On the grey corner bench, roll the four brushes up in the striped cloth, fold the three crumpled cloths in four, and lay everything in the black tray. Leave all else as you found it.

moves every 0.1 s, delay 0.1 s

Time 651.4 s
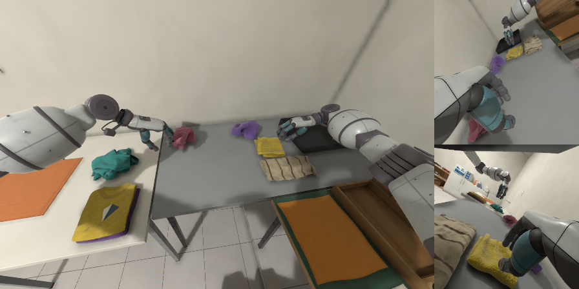C542 R594632410455589499411455499028t521533653i530582655m506583654e627579308 L435611369508600504413509451036t521470653i530414655m506414655e346568262 E490542

R489476503499510493500
R487479503499512496500
R485479503499513496500
R482480503499513496500
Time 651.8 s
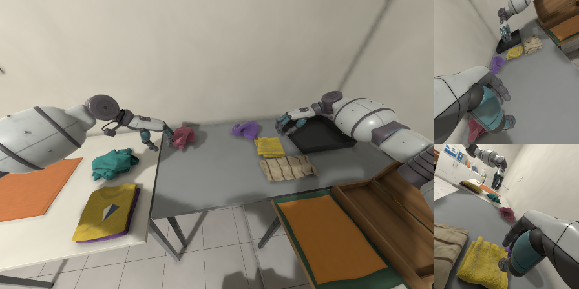C542 R590622411467594502406467511028t521533653i530582655m506583654e637572301 L436612369508600504413509451036t521470653i530414655m506414655e347568262 E490542

R479480503499513497500
R476481503499513497500
R473482504499514496500e509486494
R471483504499513496500e506486497
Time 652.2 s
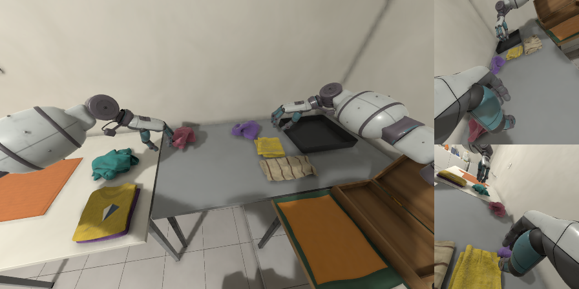C542 R581614412474596506408473530028t521533653i530582655m506583654e642568297 L435611369508600504413509451036t521470653i530414655m506414655e346568262 E490542

R469484504499513497500e503488500
R466487505499513497500
R463488506499513496500
R464490505499512496500
